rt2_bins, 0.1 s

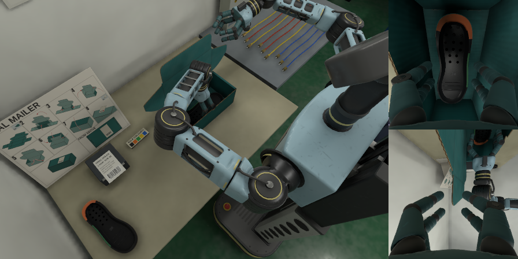R 566 -163 1114, 25 90 -35, -97 26 -2, 32, tips 19 -24 131, 19 24 131, -19 24 131, -19 -24 131. L 491 23 877, 0 0 -100, 100 0 0, 74, tips 19 44 131, 19 -46 131, -19 -45 131, -19 45 131. Base. Camera 87 436 1722, 35 -33 -88, -70 -72 -1

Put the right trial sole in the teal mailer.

0 128 128 128 128 128 128 182 128 128 128 128 128 128 128 128 128 128 128 128 127 134 143 128 128 128 86 128 128 128 128 128 128 128 128 128 128 128 128 128 128 128
